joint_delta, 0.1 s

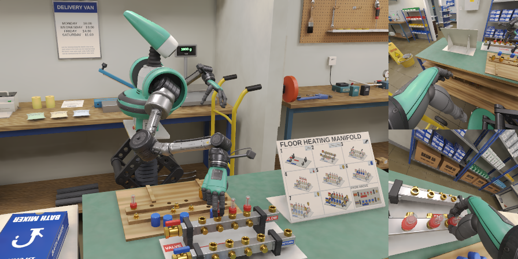R joints -37 39 71 95 18 -94 69, 75 -769 117, 0 -1 -100, -50 -87 1, 15, tips 10 31 123, 24 57 124, 6 65 125, -10 41 57, -22 41 52. L joints 45 45 -33 129 89 -76 27, 337 21 263, -39 -37 -84, -66 75 -3, 96, tips 15 12 123, 21 -106 124, 4 -106 125, -13 -107 122, -28 -104 102. Torso joints 296. Base. Camera -313 -1709 724, 29 90 -31, 95 -30 1

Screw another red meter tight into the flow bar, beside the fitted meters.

R496496509502509502484487t499500500i500501500m499500500r500500501l500500501 L498502502503501501500500 B500500500
